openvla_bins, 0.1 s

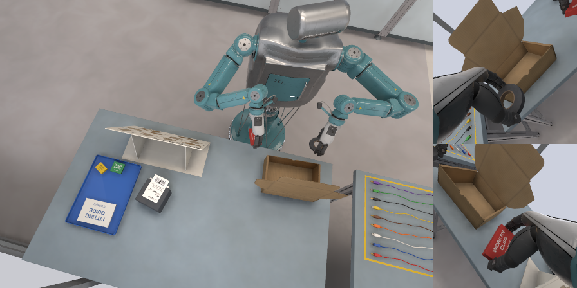R 185 -38 1158, -3 39 92, 4 92 -39, 80, tips 15 1 124, 21 96 126, 4 96 125. L 478 1 1151, -3 40 92, 31 -87 39, 69, tips 15 -6 124, 21 -89 126, 4 -90 125. Base. Camera 2056, 3 -39 -92

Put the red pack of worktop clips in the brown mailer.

128 128 128 128 128 128 174 128 128 128 128 128 128 128 128 128 128 128 128 128 128 128 144 128 128 128 128 128 128 128 128 128 134 143 127
